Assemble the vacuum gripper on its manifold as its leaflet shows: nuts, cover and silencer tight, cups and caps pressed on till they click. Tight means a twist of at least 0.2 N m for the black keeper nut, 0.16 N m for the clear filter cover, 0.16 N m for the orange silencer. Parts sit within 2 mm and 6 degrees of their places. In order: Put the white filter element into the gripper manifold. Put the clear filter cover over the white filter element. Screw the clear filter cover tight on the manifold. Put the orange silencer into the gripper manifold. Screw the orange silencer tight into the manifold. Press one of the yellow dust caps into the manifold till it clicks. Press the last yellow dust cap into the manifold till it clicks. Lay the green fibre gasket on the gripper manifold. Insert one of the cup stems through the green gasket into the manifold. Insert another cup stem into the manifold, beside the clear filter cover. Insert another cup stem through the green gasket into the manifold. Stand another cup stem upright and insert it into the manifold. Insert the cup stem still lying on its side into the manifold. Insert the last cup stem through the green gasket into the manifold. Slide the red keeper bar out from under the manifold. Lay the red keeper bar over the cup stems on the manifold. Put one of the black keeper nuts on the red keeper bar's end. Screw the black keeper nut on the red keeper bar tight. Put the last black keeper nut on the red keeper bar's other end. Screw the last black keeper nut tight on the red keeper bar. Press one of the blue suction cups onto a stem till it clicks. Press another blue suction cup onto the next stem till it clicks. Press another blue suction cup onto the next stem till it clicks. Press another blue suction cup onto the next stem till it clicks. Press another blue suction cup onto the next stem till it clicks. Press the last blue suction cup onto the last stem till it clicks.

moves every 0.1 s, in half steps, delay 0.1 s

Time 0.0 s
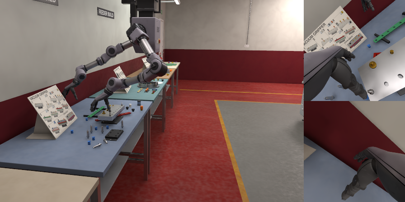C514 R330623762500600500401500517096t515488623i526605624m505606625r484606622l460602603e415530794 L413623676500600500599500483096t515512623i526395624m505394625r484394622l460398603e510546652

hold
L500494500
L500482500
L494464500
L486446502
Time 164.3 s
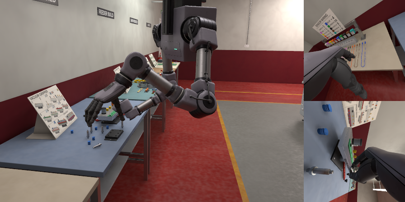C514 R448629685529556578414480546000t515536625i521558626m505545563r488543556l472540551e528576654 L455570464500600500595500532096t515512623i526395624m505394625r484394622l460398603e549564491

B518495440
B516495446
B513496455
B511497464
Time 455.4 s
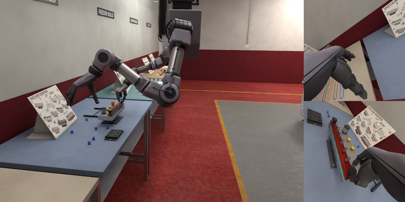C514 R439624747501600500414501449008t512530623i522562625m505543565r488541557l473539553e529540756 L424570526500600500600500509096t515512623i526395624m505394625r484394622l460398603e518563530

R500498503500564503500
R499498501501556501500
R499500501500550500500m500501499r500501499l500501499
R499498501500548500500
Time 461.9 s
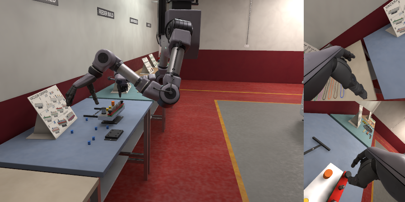C514 R438612745500600500511500599016t515525624i522568625m505544574r489540566l473538559e516571714 L424570523500600500600500510096t515512623i526395624m505394625r484394622l460398603e517563527

B537546543
R501500499 B538547544
B535544541
B530536535
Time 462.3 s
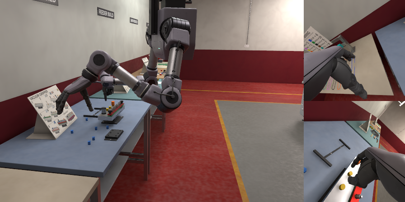C514 R411612711500600500499500600016t515525624i522568625m505543575r489540566l473538559e494571691 L425570489500600500598500522096t515512623i526395624m505394625r484394622l460398603e517563505

B521525525
B511513513
hold
hold
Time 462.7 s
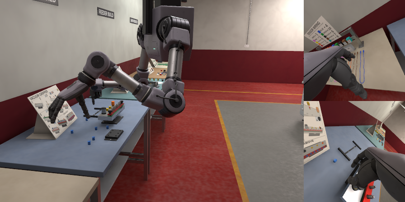C514 R397612687500600500491500600016t515525624i522568625m505543575r489540566l473538559e481571675 L427570467500600500596500530096t515512623i526395624m505394625r484394622l460398603e519563491

hold
hold
hold
hold
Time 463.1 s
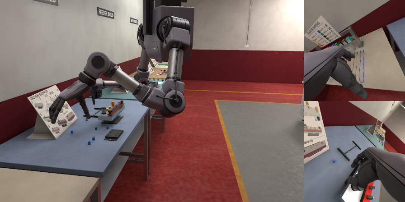C514 R398612689500600500491500600016t515525624i522568625m505543575r489540566l473538559e481571676 L428570469500600500596500529096t515512623i526395624m505394625r484394622l460398603e519563492

R502498487500488500500
R504496472500474500500
R507492446500452500500
R507488427500430500500
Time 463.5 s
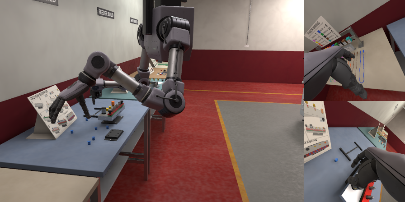C514 R398612686500600500483500598016t515525624i522568625m505543575r489540566l473538559e483572674 L428570469500600500596500529096t515512623i526395624m505394625r484394622l460398603e519563492

R511490413500416500500
R512498406500410500500
R512510403499406501500
R511522404499406501500
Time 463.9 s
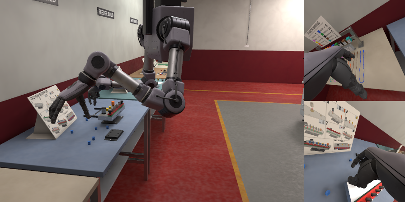C514 R400610669500600500433500574016t515525624i522568625m505543575r489540566l473538559e496575667 L428570469500600500596500529096t515512623i526395624m505394625r484394622l460398603e519563492

R511534401499402501500
R510542400497402500500
R508544398497400500500
R510544400497400500500
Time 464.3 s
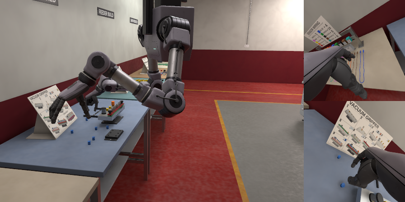C514 R402615652500600501403500524016t515525624i522568625m505543575r489540566l473538559e505575660 L428570468500600500596500529096t515512623i526395624m505394625r484394622l460398603e519563492

R510544400497402500500
R511544398497400500500
R510544397497400500500
R511544396497398500500
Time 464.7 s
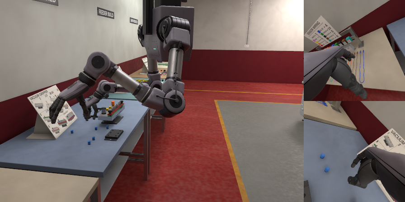C514 R403624631500600501410501456016t515525624i522568625m505543575r489540566l473538559e503576654 L428570469500600500596500529096t515512623i526395624m505394625r484394622l460398603e519564492

R512544397497402500500
R512544400497404497500
R511540415497418497500
R507536432499436499500
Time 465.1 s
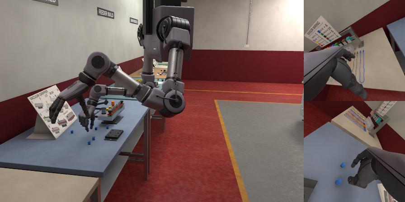C514 R406634608500600501468501405016t515525624i522568625m505543575r489540566l473538559e490577643 L428570468500600500596500530096t515512623i526395624m505394625r484394622l460398603e518564492

R507530458499458499500
R505522479499478499500
hold
R501504499
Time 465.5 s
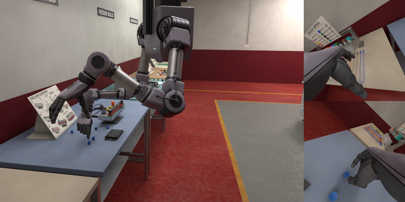C514 R407640598500600500500500400016t515525624i522568625m505543575r489540566l473538559e481576636 L427570468500600500596500529096t515512623i526395624m505394625r484394622l460398603e519563492

hold
hold
R500508500
R500516500
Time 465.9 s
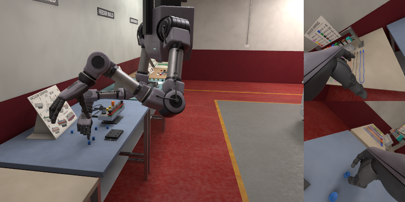C514 R407641598500600500501500400016t515525624i522568625m505543575r489540566l473538559e481576636 L428570469500600500596500529096t515512623i526395624m505394625r484394622l460398603e519563492

R499528499
R497534500t500501500
R500532500t500505500i499497500
R501522501t500508500i499493500
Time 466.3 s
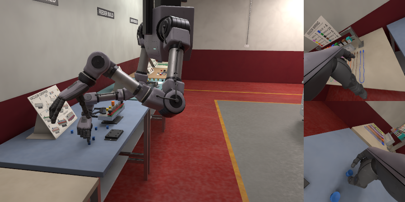C514 R407647598500600500501500400016t515525624i522568625m505543575r489540566l473538559e479576636 L428570468500600500596500529096t515512623i526395624m505394625r484394622l460398603e519563492

R500512500t500510500i499490500
Rt500502500i500499500
Rt501506498i500495498m500500498r500500498l500500499
Rt501512496i499490496m500500497r500500497l500500497
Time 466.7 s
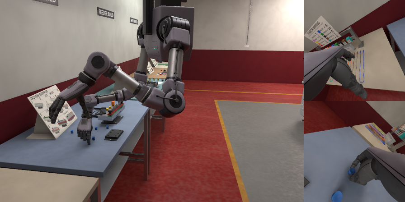C514 R407649598500600500501500400005t515532625i522561626m505543575r489540566l473538559e478576635 L428570469500600500596500529096t515512623i526395624m505394625r484394622l460398603e519563492

Rt502514495i499486495m500500497
Rm500500497r500500497
R500498500m500500497r500500497l500500498
R501492504500504500500m500500497l500500498
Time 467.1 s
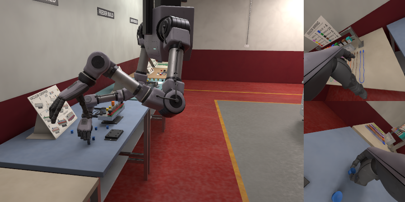C514 R407649598500600500501500400003t514534623i522561625m505543571r489540562l473538556e478576636 L428570469500600500596500529096t515512623i526395624m505394625r484394622l460398603e519563492

R504482513500510500500m500500497r500500497l500500498
R509468536500526500500m500500497l500501498
R514456561500544500500
R520446588501562499500m500500497r500501498l500501498
